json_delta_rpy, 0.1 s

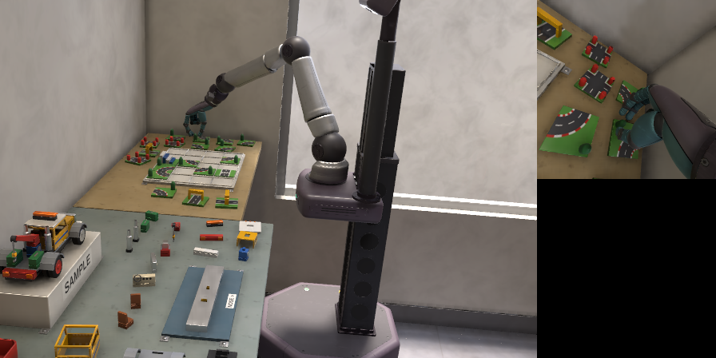R 566 -319 37, 0 0 -100, 99 -17 0, 20, tips 15 29 125, 24 64 125, 7 64 126, -10 40 66, -22 39 60. Base. Camera 197 1762 623, 3 -94 -34, -100 -6 6

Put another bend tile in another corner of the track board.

{"arm": {"position": {"x": -0.1, "y": 0.0, "z": -1.9}, "grip": 0.09}}
